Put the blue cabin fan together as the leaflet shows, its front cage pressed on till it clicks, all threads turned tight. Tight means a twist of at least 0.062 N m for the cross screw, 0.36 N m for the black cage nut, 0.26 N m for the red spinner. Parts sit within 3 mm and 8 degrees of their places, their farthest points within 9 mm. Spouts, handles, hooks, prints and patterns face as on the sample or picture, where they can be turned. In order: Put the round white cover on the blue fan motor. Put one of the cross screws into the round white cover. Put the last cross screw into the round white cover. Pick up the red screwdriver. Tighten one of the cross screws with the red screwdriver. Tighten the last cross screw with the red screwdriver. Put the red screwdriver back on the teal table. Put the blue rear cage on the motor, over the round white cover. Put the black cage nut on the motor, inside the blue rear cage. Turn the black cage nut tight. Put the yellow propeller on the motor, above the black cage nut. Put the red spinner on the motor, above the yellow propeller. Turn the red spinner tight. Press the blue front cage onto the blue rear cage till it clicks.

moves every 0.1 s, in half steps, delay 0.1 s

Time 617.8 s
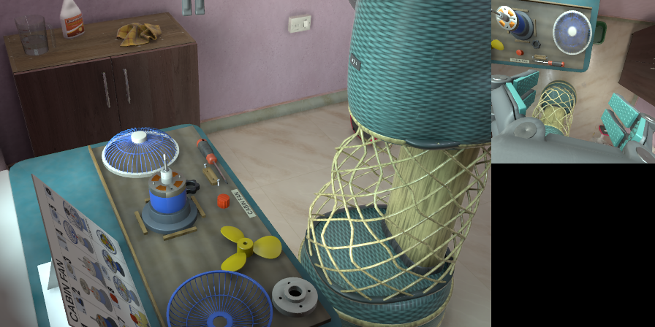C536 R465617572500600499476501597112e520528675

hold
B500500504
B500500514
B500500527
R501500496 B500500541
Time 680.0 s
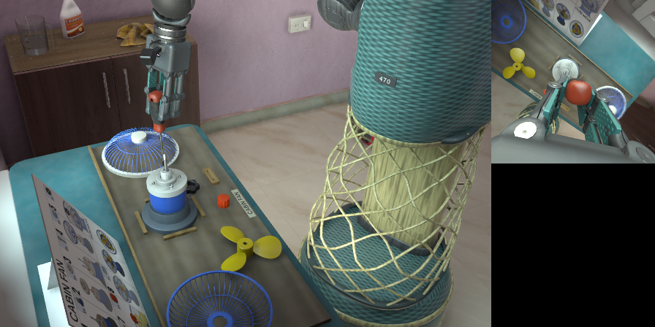C536 R456644499488598484421500562029e491531610

R489500502501398498500
R487500501498400499500
R487500498498400499500e428584527
R489502495500398500500e438580509
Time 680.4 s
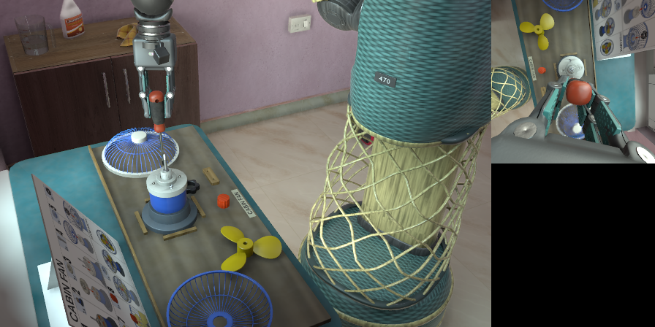C536 R453644500504598481402500481029e468553624

R489502492500398500500e450570493
R492500491500398500500e461560479
R494498488500398500500e469550468
R495500486500394500500e475544459
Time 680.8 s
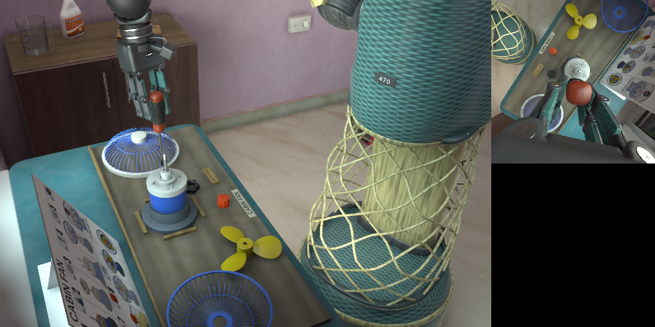C536 R450644498516598489442500419029e459566620

R496500485501392498500e481538451
R501500486501390498500e488532449
R505500484500388500500e492526450
R506498485500388500500e496522452
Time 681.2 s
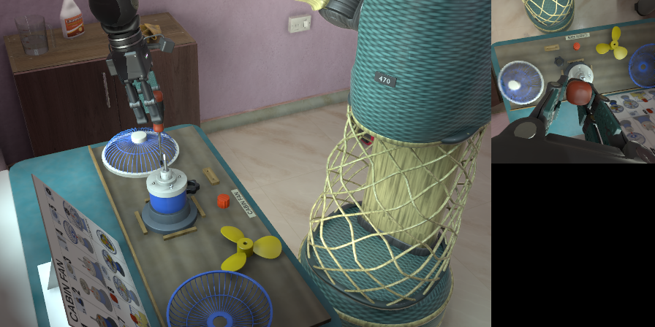C536 R449644496520598502508501400029e456572612

R509498487500390500500e498518456
R511500488500396500500e500514466
R510500493500412500500e501510476
R509500494501434498500
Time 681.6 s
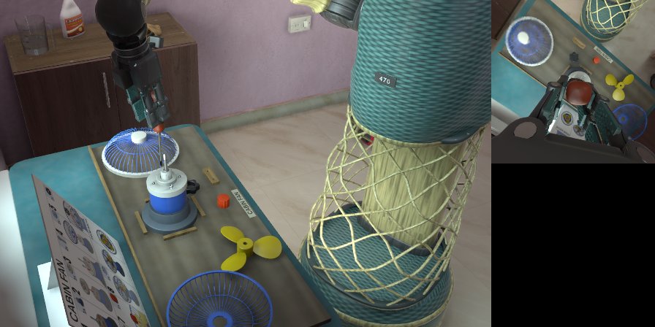C536 R451644493512598515578501437029e456576603

R505498496501464498500
hold
hold
R503508502
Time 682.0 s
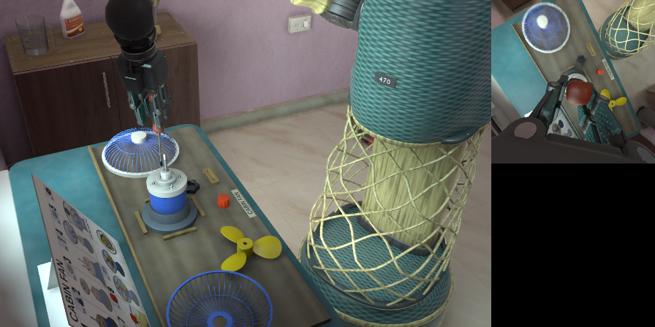C536 R452644492507598519593500464029e456577601

R504514501
R504516501
R503512500
R500510500
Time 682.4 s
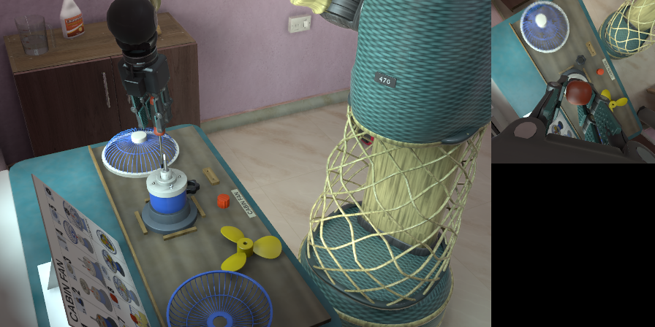C536 R452647492507598519593500464029e455577601

R500510500500504500500
R499508502500528500500
R495508504499556502500e495502514
R492510507500582500500
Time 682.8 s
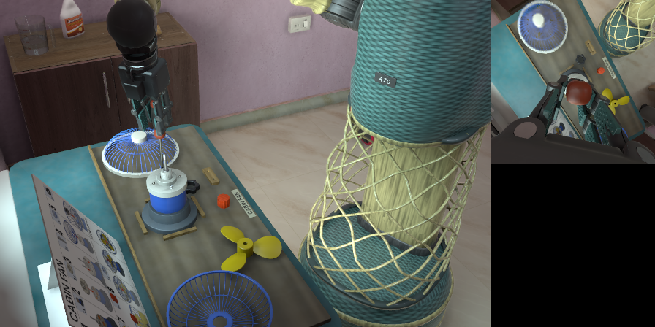C536 R452648493509598517587501451029e455577602

R490510510500602500500
R492510514500610500500e500488544
R495510516502612501500e502486548
R498510516502610501500e506478546
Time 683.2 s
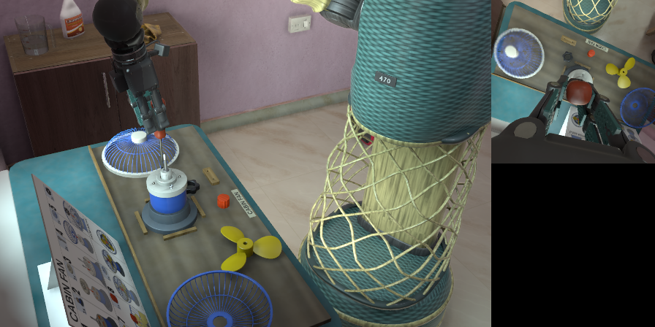C536 R450648494518598507541499409029e455575608

R499510514504608501500e511472543
R505510514504608501500e516464539
R507510515504606501500e521458535
R508510513504604498500e525452526
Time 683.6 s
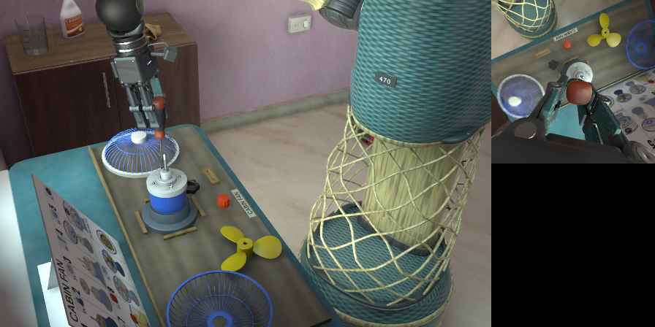C536 R450648497518598491463498407029e457570619

R510510510505604496500e534446515
R512510507507602498500e543436499
R515510506507602498500e551430485
R516510505505602496500e560424472
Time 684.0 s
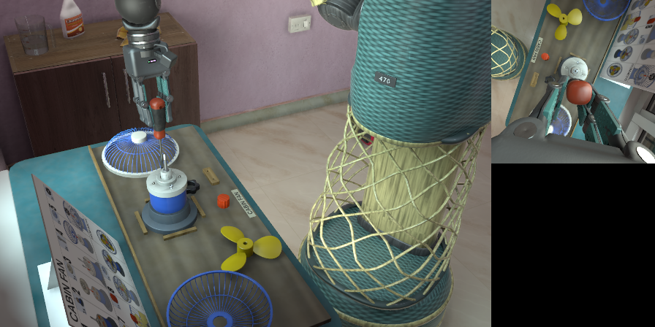C536 R452648499507598480409498459029e464558624

R515510503504602495500e569420457
R516510499504602495500e579418439
R515510496504604495500e590420422
R515510493502606497500e600428407
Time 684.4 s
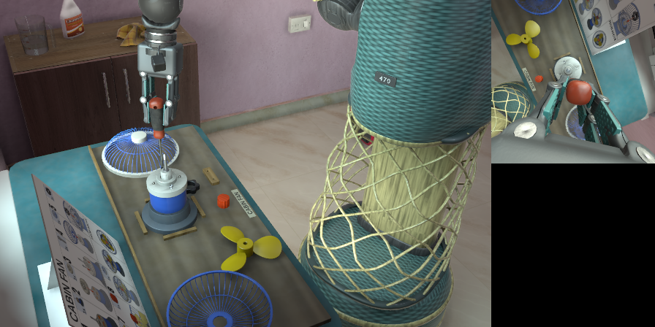C536 R454648499493598480405500532029e479540617

R513510489502610497500e604438395
R511510488502612497500e606452386
R507510488502612497500e601468383
R504510488501614498500e595484384
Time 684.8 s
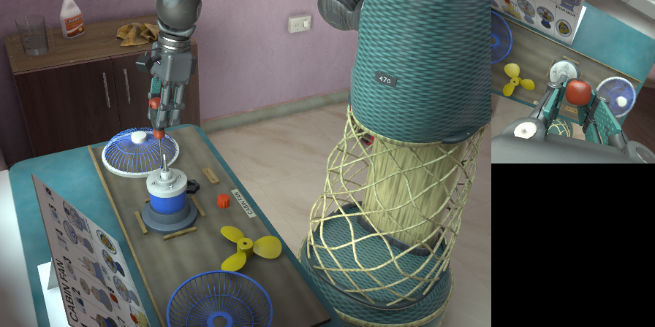C536 R457648497482598490457501590029e502526597

R499512487501614498500e583500387
R497512488503612500500e573512390
R494512488502612501500e564520396
R492512491503614502500e551528403
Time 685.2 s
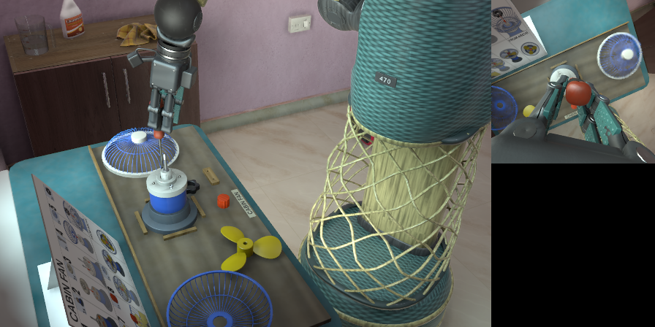C536 R457648494483598508546501589029e523525570

R488512493503614502500e540534412
R488512496502612501500e530536422
R487512498502612501500e523536432
R487512501502608504500e518534441
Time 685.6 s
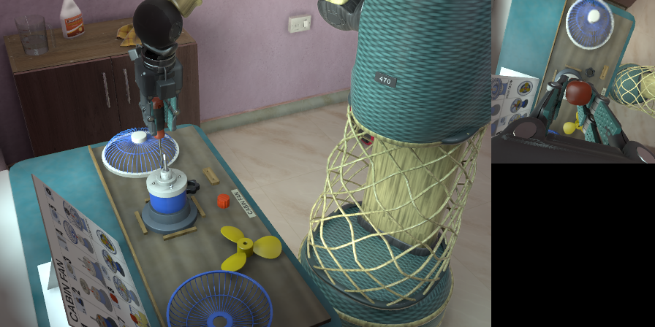C536 R454648492496598518597499526029e529532555

R490510503503592502500e513528455
R492510504503570502500e509520467
R498510503502540504500e508512479
hold
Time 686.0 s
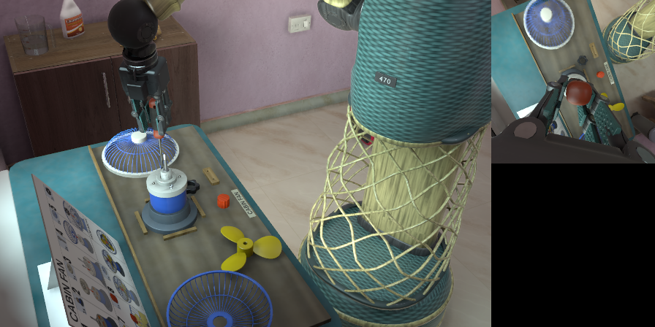C536 R452648492507598518595499470029e529535549

hold
R499510502
R499508502
R499496502
